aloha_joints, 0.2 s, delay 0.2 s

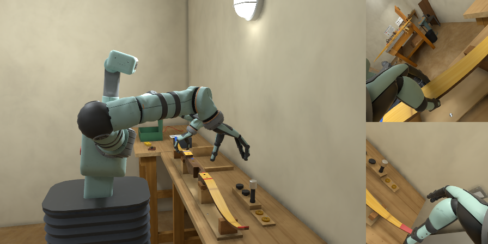R joints 79 124 -58 123 122 -70 45, 392 -414 300, 0 0 -100, 100 0 0, 81, tips 13 -10 103, 18 89 104, 3 90 105. L joints 92 78 -104 85 -106 123 -25, 409 423 92, 1 1 -100, 100 -2 1, 33, tips 12 -14 105, 17 -59 105, 4 -60 105. Torso joints 250. Base. Camera 82 -1309 583, 19 97 -18, 98 -19 -1
[1.606, 1.361, -1.822, 1.482, -1.842, 2.153, -0.443, 0.40, 0.012, -0.014, 0.105, 0.017, -0.059, 0.105, 0.004, -0.060, 0.105, 1.377, 2.163, -1.016, 2.142, 2.134, -1.220, 0.791, 1.00, 0.013, -0.010, 0.103, 0.018, 0.089, 0.104, 0.003, 0.090, 0.105, 0.250, 0.000, 0.000, 0.000]

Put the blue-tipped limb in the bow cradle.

[1.614, 1.365, -1.825, 1.486, -1.845, 2.162, -0.448, 0.22, 0.014, -0.033, 0.101, 0.017, -0.049, 0.102, 0.004, -0.054, 0.104, 1.378, 2.164, -1.015, 2.142, 2.136, -1.221, 0.791, 1.00, 0.013, -0.010, 0.103, 0.018, 0.089, 0.104, 0.003, 0.090, 0.105, 0.249, 0.000, 0.000, 0.000]
